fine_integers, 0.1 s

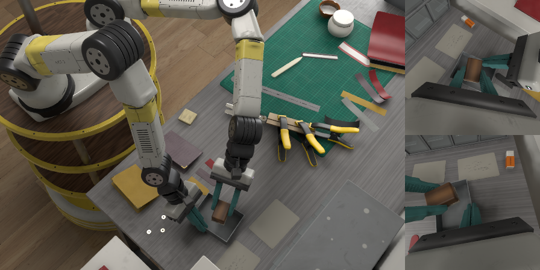R 680 -89 24, 54 7 -84, 13 -99 0, 1. L 699 -20 73, 18 -51 -84, -94 -34 0, 39. Camera 977 -414 1301, -34 38 -86, 74 67 0
67990,-8902,2407,-29698,-1982,-8827,82,69916,-2035,7307,22456,-15667,6524,3907

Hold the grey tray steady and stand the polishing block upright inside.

67991,-8873,2327,-29706,-1989,-8834,0,69894,-2229,7165,22339,-15844,6490,15
